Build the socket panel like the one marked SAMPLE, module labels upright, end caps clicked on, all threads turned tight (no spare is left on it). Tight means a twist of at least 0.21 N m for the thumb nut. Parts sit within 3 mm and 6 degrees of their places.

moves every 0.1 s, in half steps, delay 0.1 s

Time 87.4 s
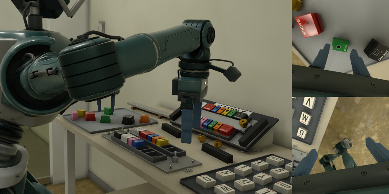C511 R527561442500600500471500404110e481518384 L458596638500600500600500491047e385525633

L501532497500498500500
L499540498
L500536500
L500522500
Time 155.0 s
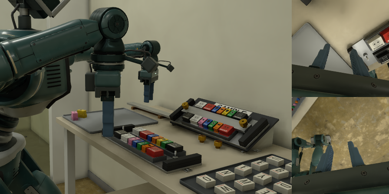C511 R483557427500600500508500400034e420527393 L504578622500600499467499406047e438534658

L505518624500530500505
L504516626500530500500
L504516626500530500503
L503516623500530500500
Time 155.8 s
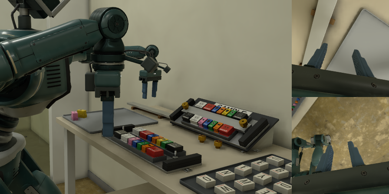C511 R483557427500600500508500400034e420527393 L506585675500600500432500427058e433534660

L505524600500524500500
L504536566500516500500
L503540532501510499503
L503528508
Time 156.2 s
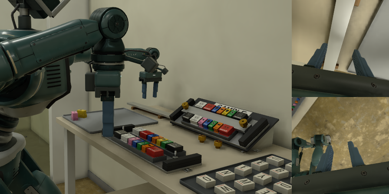C511 R483557427500600500508500400034e420527393 L506591692500600499422499437058e441536657

hold
L503500500
hold
hold
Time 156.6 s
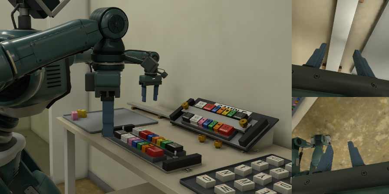C511 R483557427500600500508500400034e420527393 L507594693500600500421500438061e441536657

hold
L504520501
L506540503
L506550503
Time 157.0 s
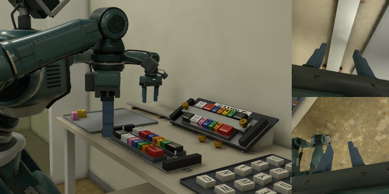C511 R483557427500600500508500400034e420527393 L507597693500600500421500438061e442538656

L503548503
L501544501
L500536500
L500522500
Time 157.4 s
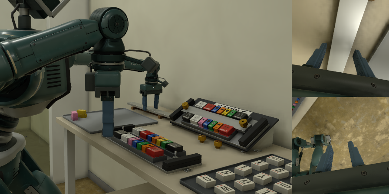C511 R483557427500600500508500400034e420527393 L508607694500600500421500438061e444541655

L500508500
hold
L501498499500500500471
hold
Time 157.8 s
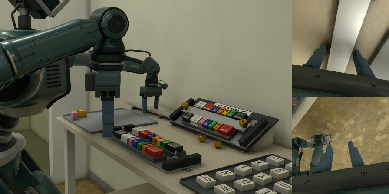C511 R483557427500600500508500400034e420527393 L508608694500600500421500438059e444541655

L500500500
hold
hold
hold
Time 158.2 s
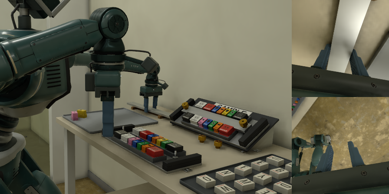C511 R483557427500600500508500400034e420527393 L508607694500600500421500438042e444541655

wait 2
L500474500
L500444500
L501410501500500500500
L503390500
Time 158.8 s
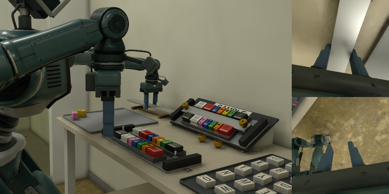C511 R483557427500600500508500400034e420527393 L508598694500600500421500439042e443538656

L503384497
L501390490
L501412460
L503440423
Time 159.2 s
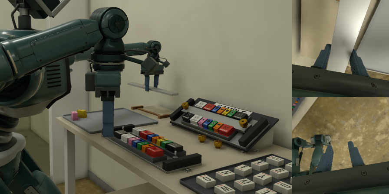C511 R483557427500600500508500400034e420527393 L508576691500600500421500438042e442532657

L503468391500502500500
L502488377
L503500370
L505502368500502500500
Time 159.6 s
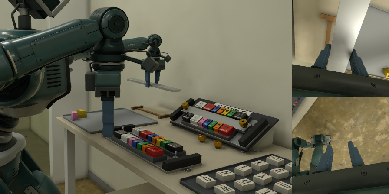C511 R483557427500600500508500400034e420527393 L509572667500600501421500439042e436532659

L503500367e506498500
L503498367497504500500e517498497
L503500367e527500492
L503500367e535502489
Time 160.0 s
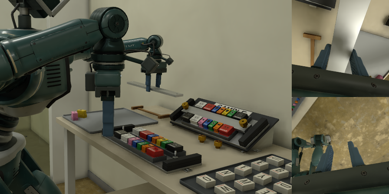C511 R483557427500600500508500400034e420527393 L509573640500600500420500440042e438532658

L503500367500502500500e545500484
L503498367e554500477
L505498368499504499500e563500471
L505498368e568498465
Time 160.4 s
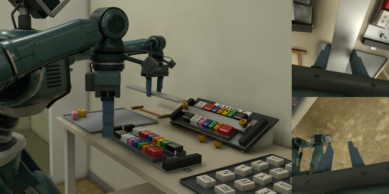C511 R483557427500600500508500400034e420527393 L510573613500600501419500441042e449532654

L503500370
L503498370
L503498370500502500500
L502498371500504500500
